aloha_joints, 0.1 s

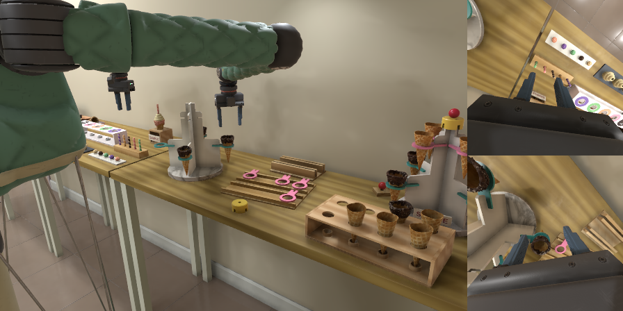R joints 85 18 -100 87 -94 78 9, 811 73 190, -1 0 -100, 87 -50 -1, 70. L joints 104 85 -117 123 -96 79 -117, 567 508 243, -1 0 -100, -42 91 0, 39. Torso joints 858. Base. Camera -132 -1004 555, 63 71 -33, 74 -67 -4
[1.817, 1.486, -2.040, 2.150, -1.680, 1.371, -2.038, 0.35, 1.491, 0.316, -1.746, 1.510, -1.635, 1.360, 0.162, 0.64, 0.858, 0.000, 0.000, 0.000]

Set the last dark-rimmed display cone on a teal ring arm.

[1.818, 1.487, -2.040, 2.150, -1.679, 1.372, -2.042, 0.35, 1.502, 0.411, -1.765, 1.556, -1.630, 1.345, 0.112, 0.64, 0.858, 0.000, 0.000, 0.000]
